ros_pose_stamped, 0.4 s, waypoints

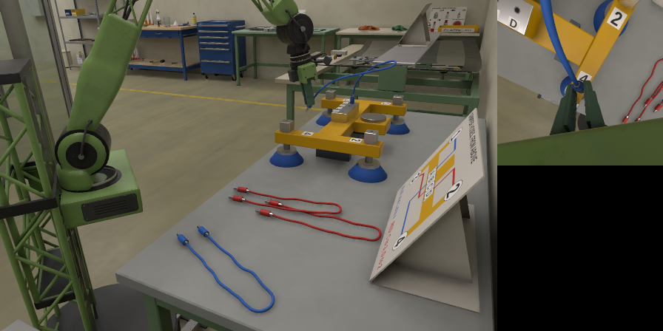R 753 -107 203, 21 -9 -97, -17 -98 5, 14. Base. Camera 107 -1152 533, 34 85 -40, 92 -39 -4
pose: {position: {x: 0.7530, y: -0.1066, z: 0.2030}, orientation: {x: 0.990, y: -0.081, z: 0.107, w: 0.035}}
gripper: {position: 0.0140}
base: {forward: 0.0000, left: 0.0000, turn_left: 0.000}

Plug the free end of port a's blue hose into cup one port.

pose: {position: {x: 0.8534, y: -0.0003, z: 0.2215}, orientation: {x: 0.973, y: -0.153, z: 0.157, w: 0.066}}
gripper: {position: 0.0003}
base: {forward: 0.0001, left: 0.0000, turn_left: 0.000}
